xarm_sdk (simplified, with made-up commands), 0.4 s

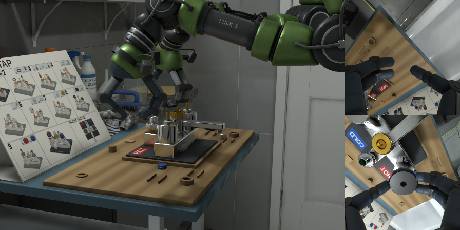R 480 71 156, 0 0 -100, -87 50 0, 40, tips 0 -28 129, 12 29 130, -12 28 130. L 469 290 164, 0 0 -100, 76 65 0, 26, tips 0 22 129, 12 -22 131, -12 -21 130. Base. Camera 52 1174 379, 34 -92 -21, -94 -35 0
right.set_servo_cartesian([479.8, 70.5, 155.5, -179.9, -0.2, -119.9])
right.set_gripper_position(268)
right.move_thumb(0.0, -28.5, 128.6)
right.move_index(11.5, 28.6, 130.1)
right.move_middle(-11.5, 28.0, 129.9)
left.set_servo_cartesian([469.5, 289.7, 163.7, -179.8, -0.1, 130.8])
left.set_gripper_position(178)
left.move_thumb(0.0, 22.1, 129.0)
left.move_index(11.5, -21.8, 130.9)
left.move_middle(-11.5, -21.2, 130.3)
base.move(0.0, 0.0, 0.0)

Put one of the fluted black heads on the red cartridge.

right.set_servo_cartesian([479.3, 73.3, 145.7, -179.6, -0.5, -119.9])
right.set_gripper_position(167)
right.move_thumb(0.0, -23.9, 127.3)
right.move_index(11.5, 24.2, 129.0)
right.move_middle(-11.5, 25.5, 129.1)
left.set_gripper_position(177)
left.move_thumb(0.0, 22.0, 129.1)
left.move_index(11.5, -21.9, 131.0)
left.move_middle(-11.5, -20.9, 129.6)
base.move(0.0, -0.1, 0.0)
